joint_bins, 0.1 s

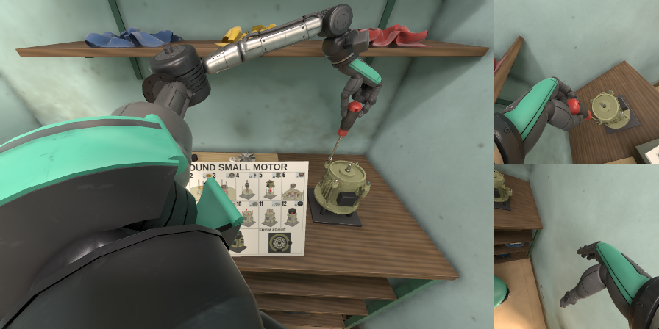R joints 112 104 -57 126 -72 100 -161, 260 -376 481, 0 0 -100, 99 14 0, 96, tips 15 -12 123, 21 106 124, 4 106 125, -13 107 122, -28 104 102. L joints 113 65 -97 88 104 -66 -9, 541 301 383, 3 -1 -100, -85 53 -3, 14, tips 9 -27 124, 16 -66 126, 7 -45 63, -10 -43 56, -22 -42 51. Torso joints 410. Base. Head 57 39. Camera 51 72 580, 42 65 -63, 84 -55 -1

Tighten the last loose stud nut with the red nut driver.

128 129 128 128 128 128 128 255 128 128 128 128 128 128 128 128 128 128 128 128 128 128 128 129 128 129 128 128 127 129 0 128 128 128 128 128 128 128 128 128 128 128 128 128 128 128 128 128 128 128 128 128
